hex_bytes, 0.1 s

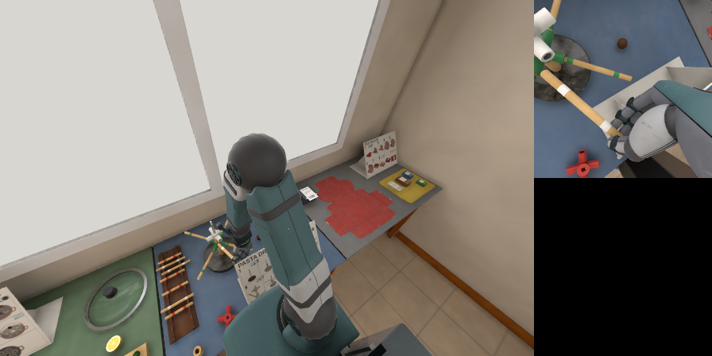R -126 753 319, -40 80 -46, 54 60 59, 7, tips 16 35 124, 24 58 125, 7 57 125. Base. Camera 1001, 0 67 74, 100 0 0

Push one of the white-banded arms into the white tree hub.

83D82581D7F5809813FFF800800800800800800800800800800800800
